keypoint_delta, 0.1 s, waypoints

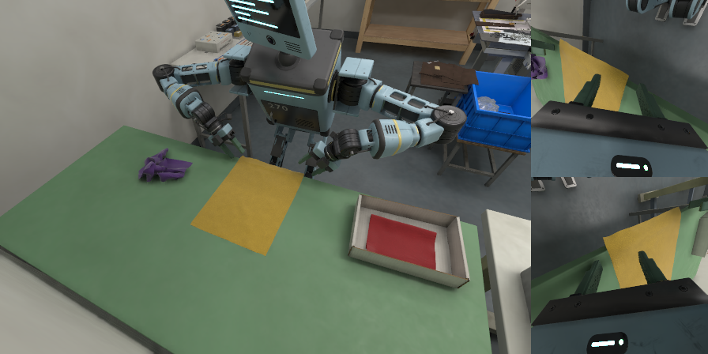R -162 711 803, 55 78 -29, 72 -62 -31, 64. L 133 709 700, -56 78 26, 72 62 -31, 64. Base. Camera 751, -4 73 68, 100 5 0

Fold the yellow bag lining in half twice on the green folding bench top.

R502505532517493501510485503 L512505499485493506492485503 B500500500
